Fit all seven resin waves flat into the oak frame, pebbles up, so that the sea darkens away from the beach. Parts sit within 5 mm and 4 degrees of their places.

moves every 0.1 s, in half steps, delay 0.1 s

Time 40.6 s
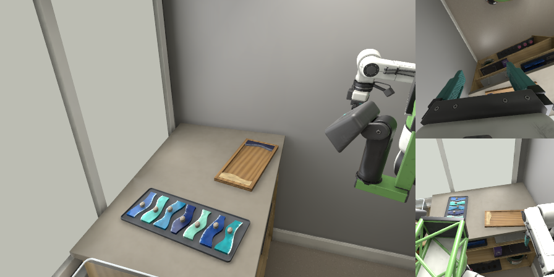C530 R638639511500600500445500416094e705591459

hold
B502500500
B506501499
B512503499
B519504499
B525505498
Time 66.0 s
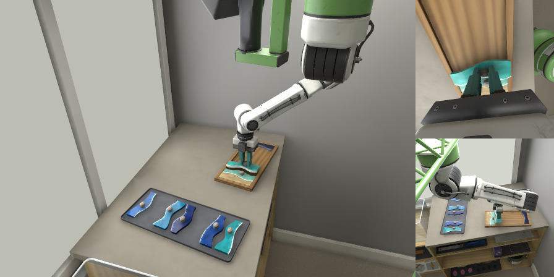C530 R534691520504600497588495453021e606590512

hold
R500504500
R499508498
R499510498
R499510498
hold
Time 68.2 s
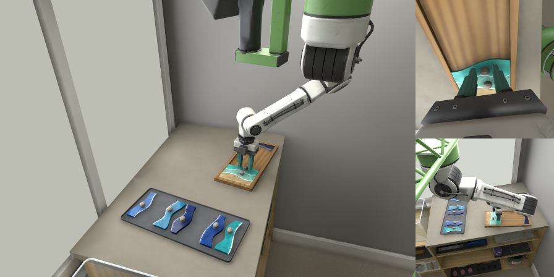C530 R534694519499600500588501453037e608593509

R494468477500524497500
R490476461500532500500
R486488442500538500500
R484496428500538500500
R481500421500538500500
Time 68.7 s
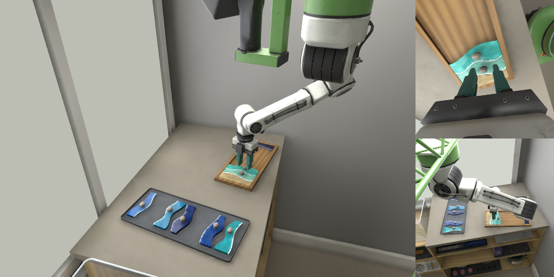C530 R531687509500600500573500432037e611595506

R478500417500538500500
R477500416499538498500
R477500416499538498500
R479500415500538500500
R479500415500540500500
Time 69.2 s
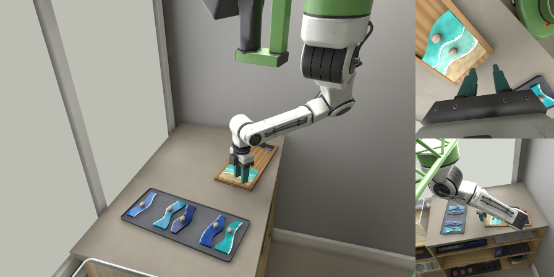C530 R525687485500600500542500409037e608612495

R479500415500540500500
R477500416500538500500
R477500416500538500500
R480500416500538500500
R479500415500538500500e458520493
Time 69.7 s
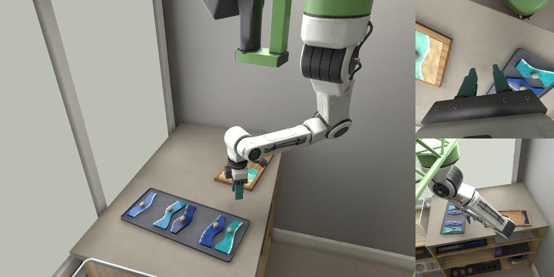C530 R520687465500600500511500401037e604624484

R477500416500538500500e431490548
R480500416499538498500e414480566
R480500416498540501500e418496536
R479500422498540501500e434514500
R482502432500538500500e452524477
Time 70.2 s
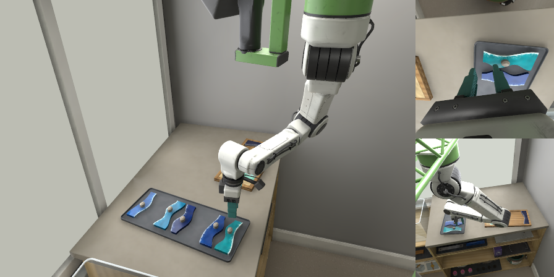C530 R514688441500600500473500404037e583626489

R486502446500532500500e468524471
R491502460500526500500e481520477
R495502479500516500500e491512487
R497502492500508500500
R499500498
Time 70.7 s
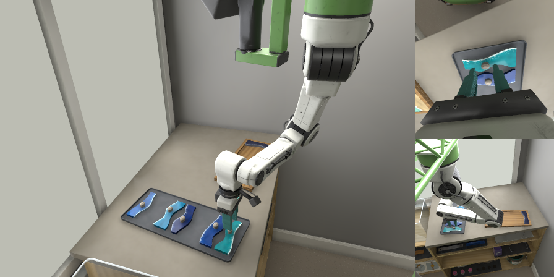C530 R511688432500600501454501411037e578631484

hold
hold
R499510498e496494508
R499520498e489490515
R500528500e480486524
R500532500e474482528
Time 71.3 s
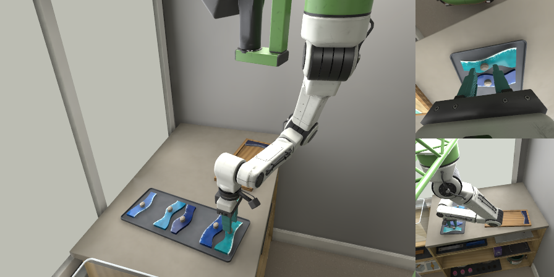C530 R511690432500600500454500411037e577630485

R500530500e471482528
R500524500498502501475e474482526
R502512499e483488517
R500504500500500500500e490492510
R500502500
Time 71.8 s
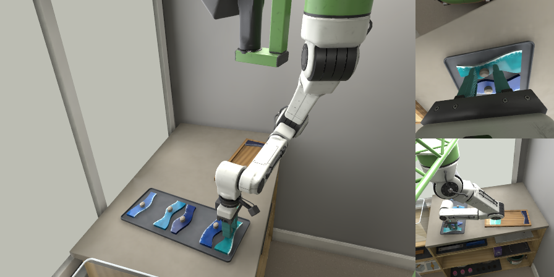C530 R511697432500600500453500412031e570625492

hold
hold
hold
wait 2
R500488500
R500476500
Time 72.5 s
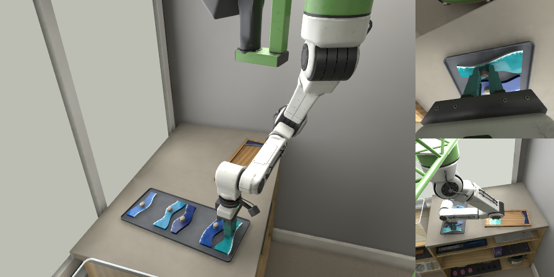C530 R511697432500600500454500411021e570625492

R502462503500504500500
R504454509500510500500
R508460526500522500500
R511472544500532500500
R518486563500538500500
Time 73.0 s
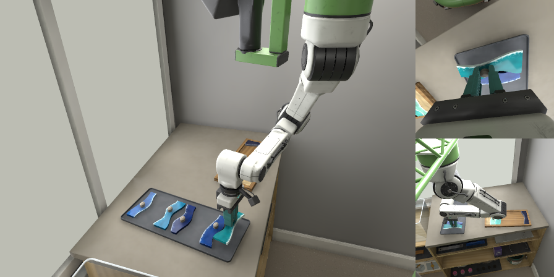C530 R513688436500600500444500417021e573624494

R521496575500538500500
R526500585500538500500
R526500589500538500500
R526500592500538500500
R526500592500536500500
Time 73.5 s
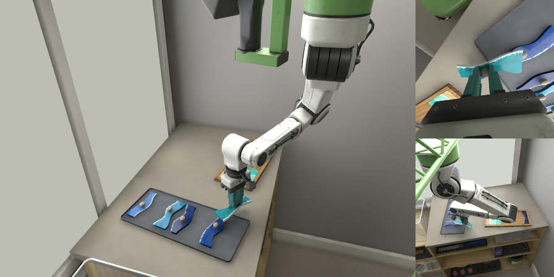C530 R518687457500600500419500442021e590617498

R526498592500536500500
R527498594500538500500
R526500592500538500500
R526500592502538499500
R526498592502538499500
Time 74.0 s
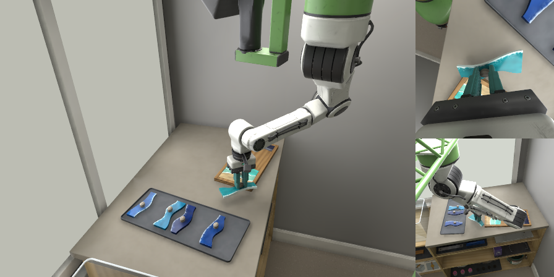C530 R526687484500600500403500476021e608610497

R527498594500538500500
R529500592500536500500
R526500592500536500500e520488498
R525498590501538502500e514490500
R525498590503538500500
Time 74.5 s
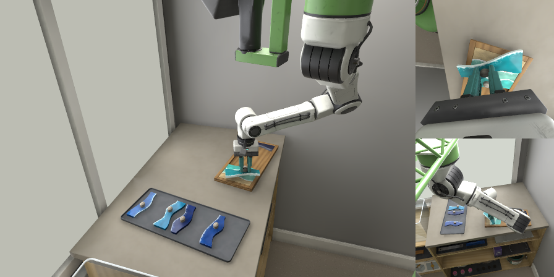C530 R532687506500600500400500507021e614607496

R526500585503536500500
R521502575501536502500
R517504562502536503500
R511506546505532504500
R506510530505524504500
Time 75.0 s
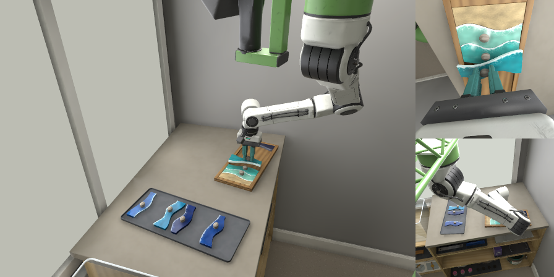C530 R538687525499600501408498539021e616608494

R503512515502516503500
R502512506501508502500
R501510502
R500508500
R500506500e498496504
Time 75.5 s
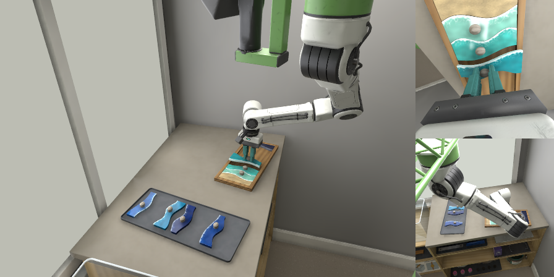C530 R539691528497600503413496548021e616611491

hold
R502502499
hold
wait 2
R499502498
R499508496
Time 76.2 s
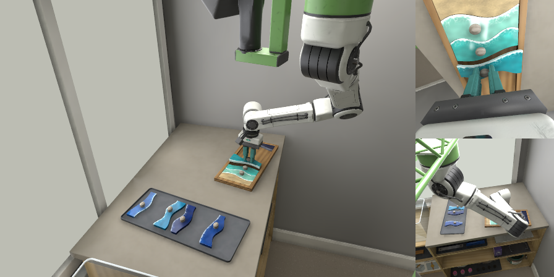C530 R539691528497600503412496548021e615610492

R499510496
R500510497
R502508499
R502504499
R500504497498502497500
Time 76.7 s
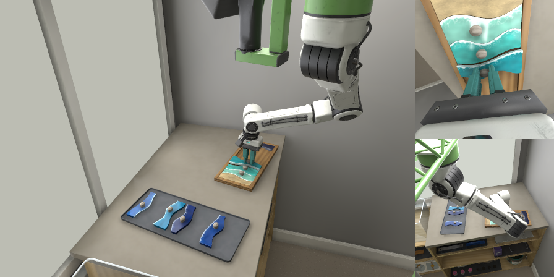C530 R539694528497600503412496548021e615611491

R500508497497500495500
R499510496495500493500
R499508498495500493516
hold
hold
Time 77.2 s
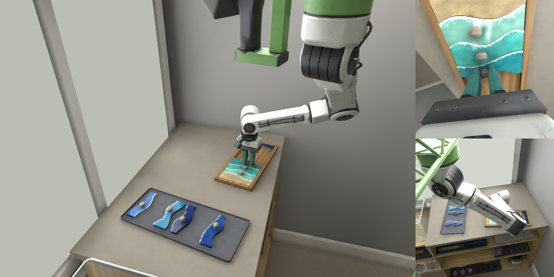C530 R538696527501600500413501549021e612612493

hold
hold
hold
hold
hold
R500490500
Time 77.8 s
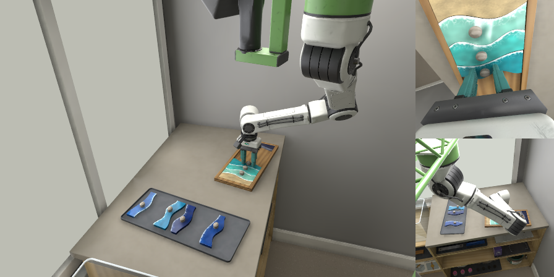C530 R539696527502600500413501548037e612612493

R499480498
R498470497500496500500
R491466491500488503500
R477468482500476503500
R464478469498466501500e487482524
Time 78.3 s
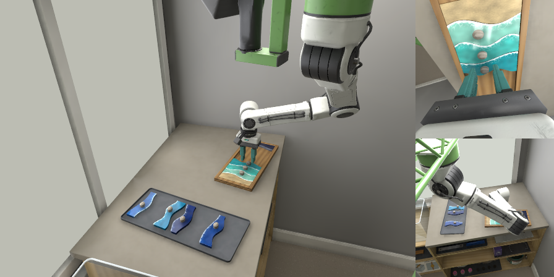C530 R537690526500600500410500543037e613610494

R447490456500462500500e472490527
R436496445500462500500e460500526
R429498438500460500500e450506523
R425498435500460500500e442508522
R424500434498460501500e435508522
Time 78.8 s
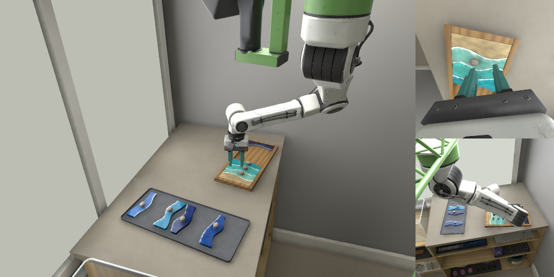C530 R522687513500600500400500509037e605608500

R423502432498460501500e429508521
R421500433500460500500e424508517
R422498435500462500500e422508514
R422498435500462500500e419506511
R424500434500460500500e415506508
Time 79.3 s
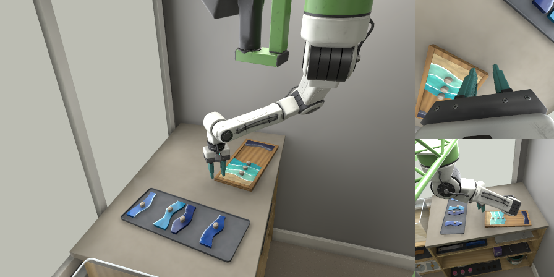C530 R499687494501600500405501470037e581611505

R424500434500460500500e412504503
R424500434498462501500e411502499
R422498435500462503500e411498495
R424500434501460502500e407496490
R424498434500460500500e405494484
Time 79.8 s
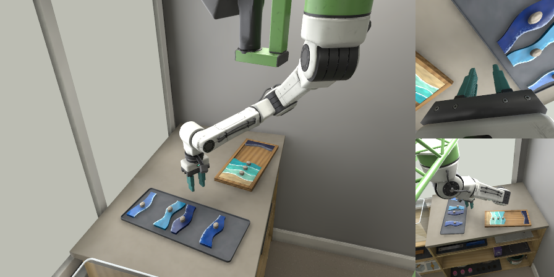C530 R481688478500600500419500441037e562611505

R425498435500460500500e407492480
R430500442500460500500e413490478
R438502446498462501500e423488478
R451502459498468501500
R465502471501474502500
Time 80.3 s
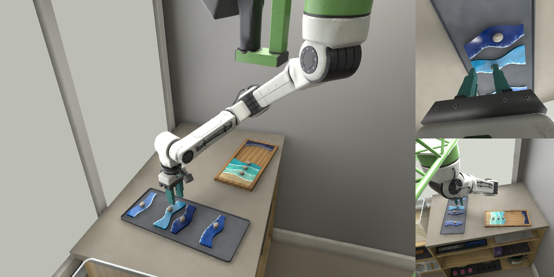C530 R462688462501600500445500416037e538609500

R478500483501484502500
R491500491
R499500498498498501500
R500500500
hold
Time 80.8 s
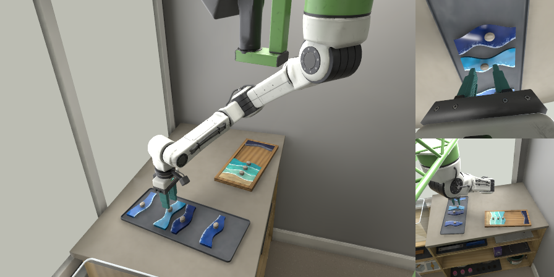C530 R458688459500600500454500411037e532608498

hold
R502508499
R502520499500498500500
R500530500
R500532503
R500528500
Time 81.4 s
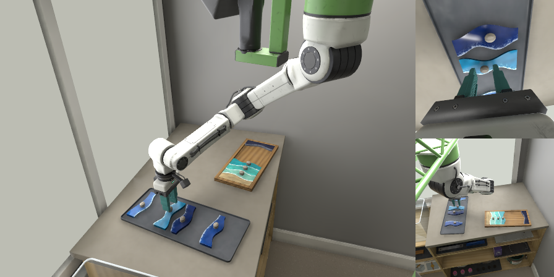C530 R459692459500600500455500411037e532609496

R502522499500500500475
R502514499e495500496
R500506500
hold
R500500500
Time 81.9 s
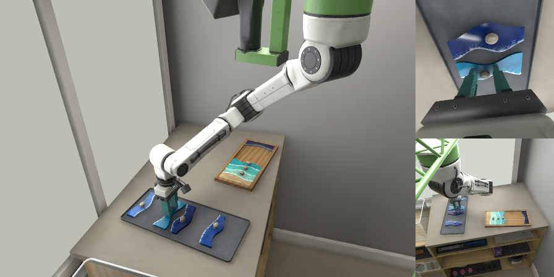C530 R459697459500600500455500411037e532611495

hold
hold
hold
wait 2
R500488500
R501474502
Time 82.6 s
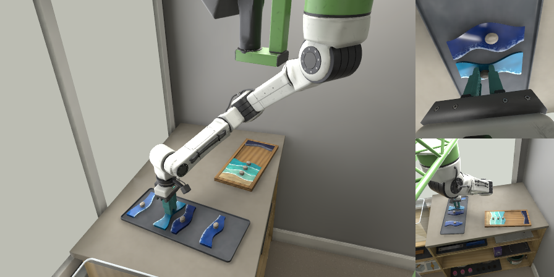C530 R459697459500600500455500411021e532611495

R505462504500496500500
R510456507500490500500
R519460521500478500500
R533472536502468499500e524466542
R550486550500464500500e542466549
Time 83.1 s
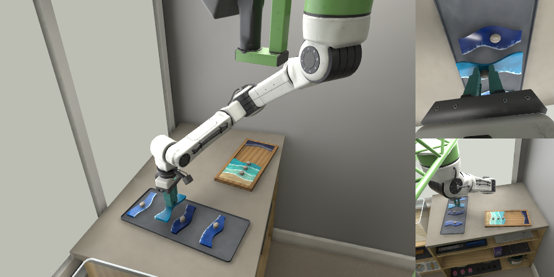C530 R461688461500600500462500407021e534607500

R563496561499464498500e559468549
R571500570499464498500e568466548
R574500573500464500500e568462545
R575498575500464500500
R575498575500464500500
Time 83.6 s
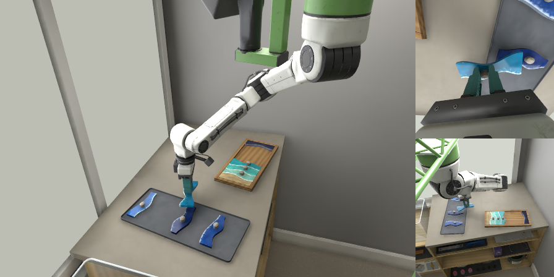C530 R477687478500600500495500400021e549597512

R575500575500462500500
R575500575502462499500e562450529
R573498576502464499500e557448526
R572498574499464498500e561452521
R574498573499464498500e573472510
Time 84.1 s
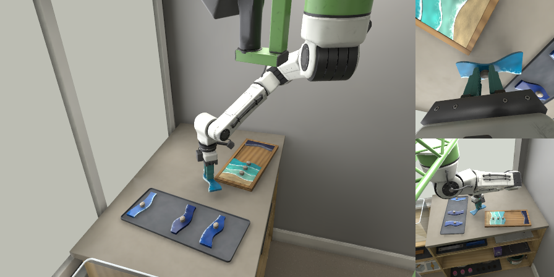C530 R497687497500600501528501404021e567585521

R575500575500464500500e585490499
R575500575500464500500e586494493
R575500575500464500500e582496488
R575498575500462500500e569488490
R574498573502462499500e562490488
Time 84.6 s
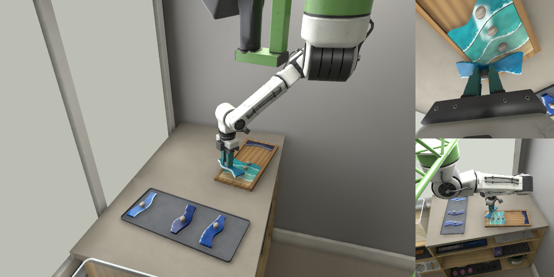C530 R516687517500600500558500419021e588581521

R568500569500464497500e551490489
R564502563498464497500e541498488
R551506552497464495500e523496494
R540510536497468495500e509504496
R523514523498476497500e504510495
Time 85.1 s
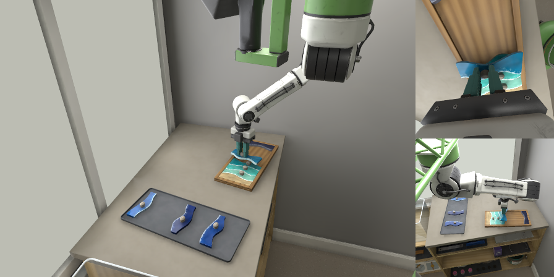C530 R534688534502600499581497442021e601579518

R514516512498484497500e503518493
R505512504499492498500
R502508499
R500504500
R500504500
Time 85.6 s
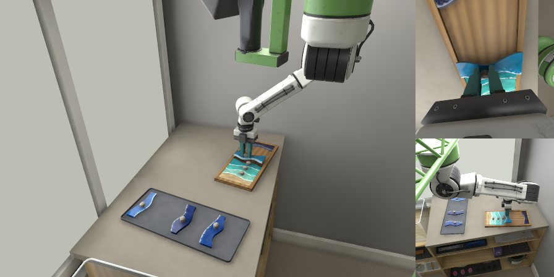C530 R537691537504600497588495453021e601582517

hold
hold
hold
R500502500
R500508500498500501500
R499510498
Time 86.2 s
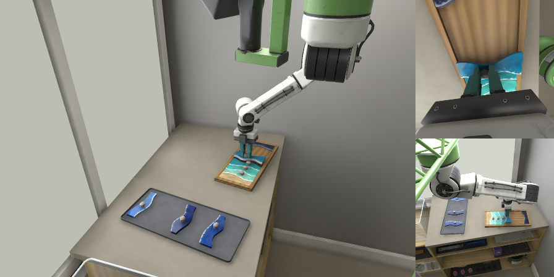C530 R537692537504600497588495453021e601583517

R499510498
R497506500
R497504500
R497504500502500503500
R499508498503500505500
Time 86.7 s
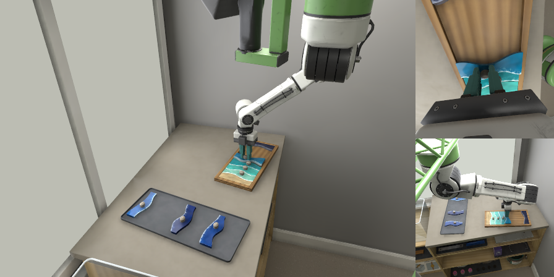C530 R537694537503600497588496453021e600585516

R499508498505500507500
R498508497503500505516
R499504498
hold
R500500500
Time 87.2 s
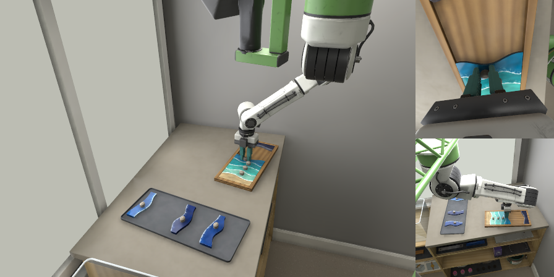C530 R536696537500600499588500453026e602587515

hold
hold
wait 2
R500490500
R500480500
R498468497501496502500
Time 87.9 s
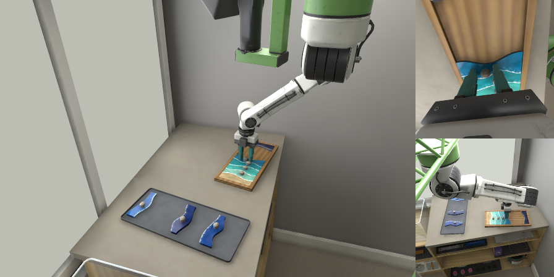C530 R536695537500600499588500453037e602586515

R491464494501490502500
R474468484500478500500
R456478472502468499500
R436488457502464499500
R423496447500464500500
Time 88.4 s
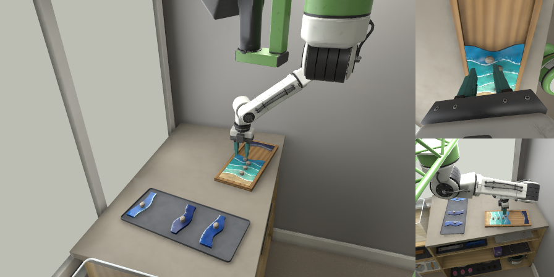C530 R530688532500600501595500470037e601581517

R412500442498464501500
R410500439500464500500
R407498438500464500500e410506512
R407498438500466500500
R408500440500466500500
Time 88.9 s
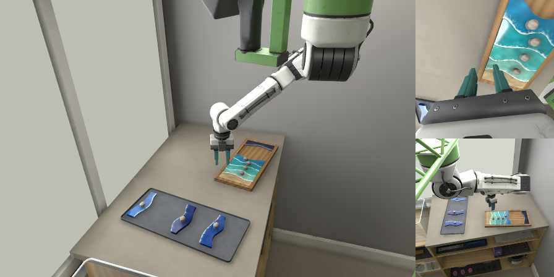C530 R506687517500600500600500502037e582583521

R407500438500464500500
R407500438500464500500
R407500438500464500500
R408498440500464500500
R408498440498464501500e402500476
